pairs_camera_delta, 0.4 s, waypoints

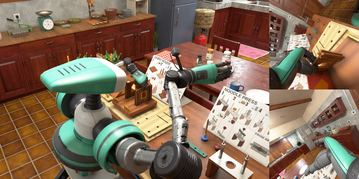R 319 -96 930, 52 -25 82, 84 -2 -54, 96, tips 15 -12 123, 21 106 124, 4 106 125, -13 107 122, -28 104 102. L 63 -5 1602, 35 67 65, -58 -39 71, 6, tips 15 -36 125, 24 -56 126, 7 -56 126, -10 -43 56, -22 -42 51. Base. Camera 986, 0 -86 -51

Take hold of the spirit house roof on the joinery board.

R: position x=+0 y=+0 z=+0 | L: position x=+0 y=+0 z=+0 grip=+20 thumb thumb_x=+0 thumb_y=+9 thumb_z=+0 index index_x=+0 index_y=-11 index_z=-1 middle middle_x=+0 middle_y=-11 middle_z=-1 ring ring_x=+0 ring_y=+3 ring_z=+5 little little_x=+0 little_y=+2 little_z=+5
